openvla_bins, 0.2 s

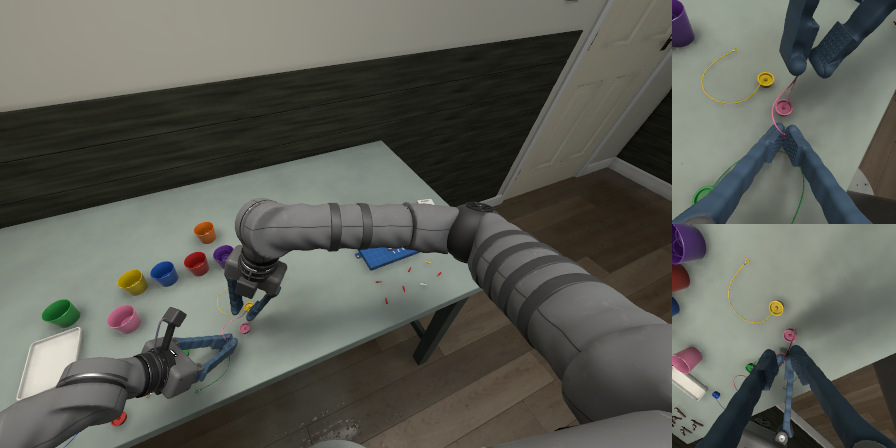R -191 178 600, -34 69 63, 92 39 7, 16. L -234 260 620, 40 11 91, 81 42 -41, 0. Camera 648, 0 -69 -72

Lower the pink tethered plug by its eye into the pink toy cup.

134 121 126 128 128 128 41 129 122 124 122 125 130 0
